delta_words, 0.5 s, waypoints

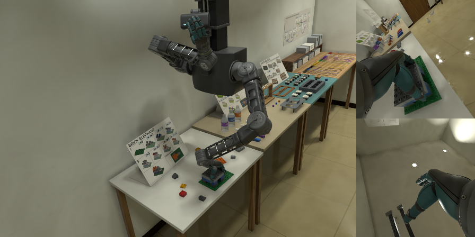R 36 161 1270, -38 -91 20, 10 -25 -96, 96, tips 15 -12 123, 21 106 124, 4 106 125, -13 107 122. L 121 1045 1290, -1 100 3, -68 2 -73, 91, tips 14 5 124, 24 -100 125, 7 -100 125, -10 -43 56. Base. Camera 1862, -5 44 90, 99 11 0

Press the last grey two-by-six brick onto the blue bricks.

R right 0t500500500 L right 2 up 2 tipaway 0 close 15t502464501i499519502m500518500r500500500 B500500500
